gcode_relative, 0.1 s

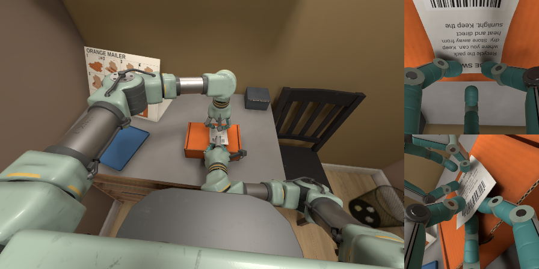R 462 -22 93, 93 1 -38, -38 -1 -93, 15, tips 0 -17 147, 12 8 146, -13 8 147. L 567 -21 87, 16 0 -99, -51 86 -8, 29, tips 0 21 144, 18 -11 144, -21 -12 145. Base. Head 5 52. Camera 100 7 614, 61 5 -79, 9 -100 0

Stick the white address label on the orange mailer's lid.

T1 G91 G1 X0.0 Y0.0 Z0.0 A0.0 B0.0 C0.0 S17.6
T1 M100 (index) 2.0 0.4 -0.2
T2 G91 G1 X0.0 Y0.0 Z0.0 A0.0 B0.0 C0.0 S48.1
T2 M100 (thumb) 0.0 1.4 0.8
T2 M100 (index) 1.4 -1.1 0.7
